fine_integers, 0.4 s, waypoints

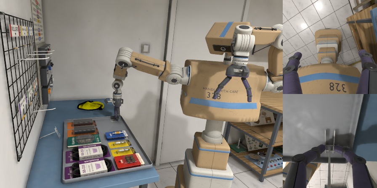R -79 -629 28, 0 0 -100, -90 -43 0, 18, tips 0 -18 146, 0 17 147. L 281 -42 339, 0 0 -100, 0 -100 0, 126, tips 0 75 146, 0 -74 147. Base. Camera 1131 -384 566, -96 -7 -28, -9 99 7
-7867,-62919,2783,-26517,16812,20,1837,0,-1780,14626,0,1717,14651,28129,-4229,33901,-31397,4,27,12610,0,7456,14601,0,-7408,14653,0,0,0

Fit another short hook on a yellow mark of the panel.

-7786,-62884,2833,-26525,16810,18,396,0,-888,14630,0,1022,14660,28117,-4230,33906,-31401,4,34,12610,0,7458,14601,0,-7408,14653,-1,-1,-1
